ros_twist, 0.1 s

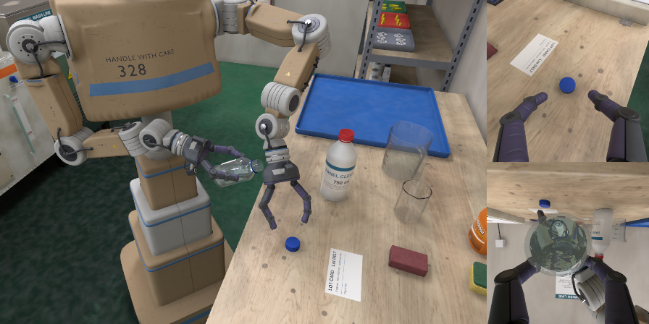R 414 99 145, 71 67 -21, -69 73 0, 50, tips 0 -42 146, 0 25 146. L 558 163 56, 62 -14 -77, -22 -98 0, 65, tips 0 41 146, 0 -41 147. Camera 1027 -214 690, -70 37 -61, 46 89 1

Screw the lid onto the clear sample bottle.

right_twist: {linear: {x: 0.000, y: 0.000, z: 0.000}, angular: {x: 0.00, y: 0.00, z: 0.00}}
right_gripper: {position: 0.036}
right_thumb: {thumb_x: 0.000, thumb_y: 0.000, thumb_z: 0.000}
right_index: {index_x: 0.000, index_y: 0.000, index_z: 0.000}
left_twist: {linear: {x: 0.081, y: -0.019, z: -0.087}, angular: {x: 0.00, y: 0.00, z: 0.00}}
left_gripper: {position: 0.056}
left_thumb: {thumb_x: 0.000, thumb_y: 0.000, thumb_z: 0.000}
left_index: {index_x: 0.000, index_y: 0.000, index_z: 0.000}
